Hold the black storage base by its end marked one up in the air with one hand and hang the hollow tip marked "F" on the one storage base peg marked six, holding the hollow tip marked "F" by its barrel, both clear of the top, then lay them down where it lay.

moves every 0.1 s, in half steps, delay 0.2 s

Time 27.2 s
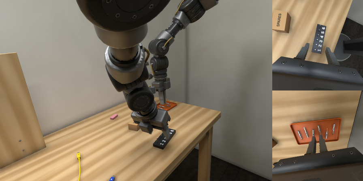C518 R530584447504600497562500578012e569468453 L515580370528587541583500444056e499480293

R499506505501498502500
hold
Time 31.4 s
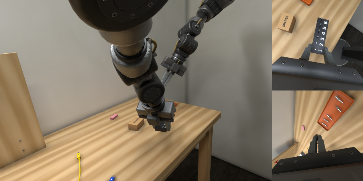C518 R528553433441581499580559491005e606467479 L518573373519586546592500461040e498480288

R508460442438550553500 L515446521502468499500
R509458441432546554500e551612433 L515446521501468497500
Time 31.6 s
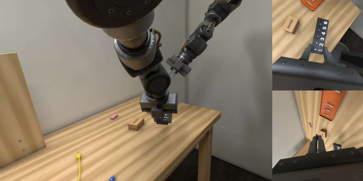C518 R528549426428569498565566462005e614475478 L519568376514586548596500471040e497479288

R510458443428542554500e541604425 L512448521500470500500
R509456441423534555500e534596420 L511452519500474500500
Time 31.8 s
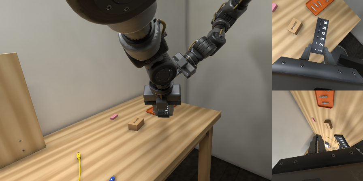C518 R529544420417556498545565438005e621485474 L521562378508586550598500483040e497478288

R502462445427526553500e522580422 L510460517500478500500
R490472452432518547500e506566427 L510470513500482500500
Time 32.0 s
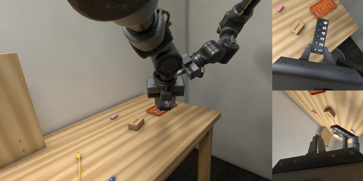C518 R530540414408539499523552418005e625495467 L522557380503586550600500494040e496477290

R467488468448510538500e485548439 L505480509500488500500
R448504482462506527500e470534453 L503488505502492499500
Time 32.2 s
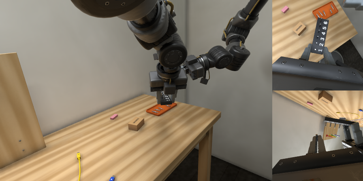C518 R530535409402522500506531405005e628503460 L523553382499586550600500502040e496476292

R449514493479502515500 L501494502
R462520499488500507500
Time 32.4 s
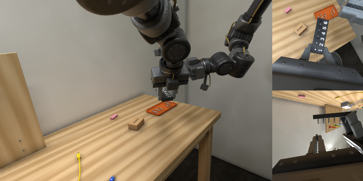C518 R528534406400508502499512401005e627508453 L524550383496587550600500507040e496475294

R481518500495500503500
R496512500
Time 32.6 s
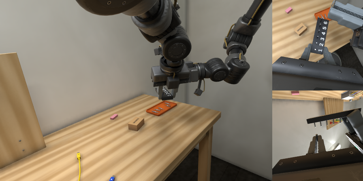C518 R522535405400502502498503400005e623511449 L524550383496586550600500509040e496475294

R502506499
L500498500
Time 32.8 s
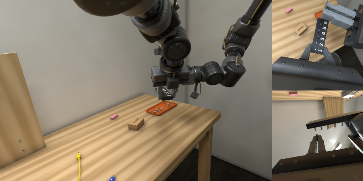C518 R519537405400500502498500400005e622512448 L524550383496586550600500509040e496475294

hold
hold
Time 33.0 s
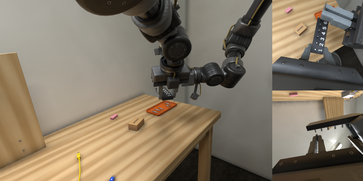C518 R519538405400500502498500400005e622512447 L524550383496586550600500509040e496475294

hold
hold
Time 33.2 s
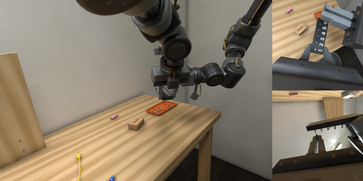C518 R519538405400500502498500400005e622512447 L524550383496586550600500509040e496475294

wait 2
R500502500
R501504502
R501506502498500501500
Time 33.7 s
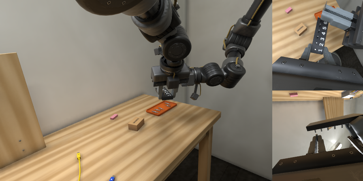C518 R519538405400500502498500400005e622512447 L524550383496586550600500509040e496475294

R500506500
R500506500
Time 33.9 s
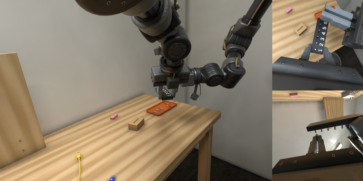C518 R519538405400500502498500400005e622512447 L524550383496586550600500509040e496475294

R500506500
hold
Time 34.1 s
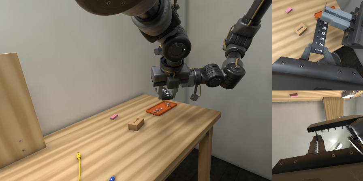C518 R519539405400500502498500400005e622512447 L524550383496586550600500509040e496475294

R502502499
hold
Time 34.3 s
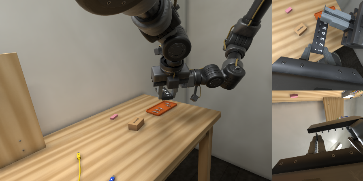C518 R519540405400500502498500400005e622512446 L524550383496586550600500509040e496475294

R502502499
R500502500
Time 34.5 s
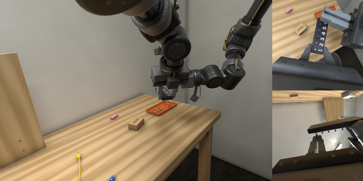C518 R519540405400500502498500400005e622512446 L524550383496586550600500509040e496475294

R500504500
hold
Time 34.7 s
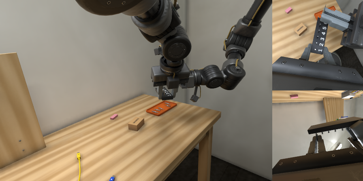C518 R520540405400500502498500400005e622513446 L524550383496586550600500509040e496475294

hold
hold
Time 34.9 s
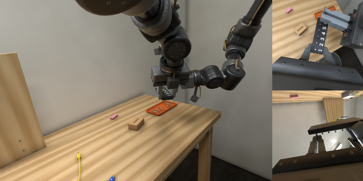C518 R519541405400500502498499400005e622513446 L524550383496586550600500509040e496475294

R500506500
R500510500
R502514499
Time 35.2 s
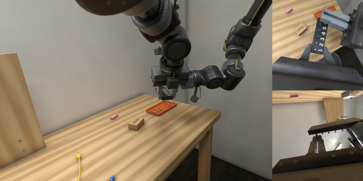C518 R519541405400500502498499400005e622513446 L524550383496586550600500509040e496475294

R502512499
R500510500
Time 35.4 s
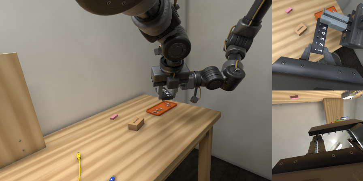C518 R519542405400500502498500400005e622513446 L524550383496586550600500509040e496475294

R499506498
hold
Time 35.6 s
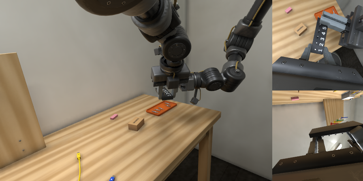C518 R520543405400500502498500400005e622513445 L524550383496586550600500509040e496475294

hold
hold
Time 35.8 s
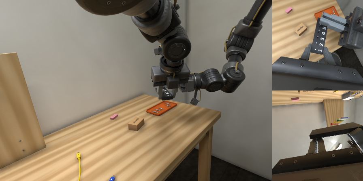C518 R519544405400500502498500400005e622514444 L524550383496586550600500509040e496475294

R500500500500500500510
R500500500500500500506
hold
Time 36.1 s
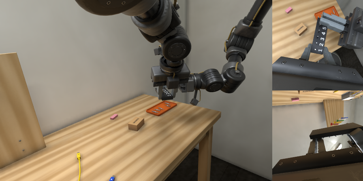C518 R519544405400500502498500400005e622514444 L524550383496586550600500509040e496475294

hold
R504498500
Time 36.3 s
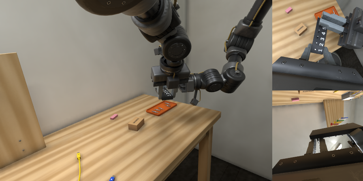C518 R519544405400500503497500400011e622514444 L524550383496586550600500509040e496475294

R512498500
R524498502
R538496505
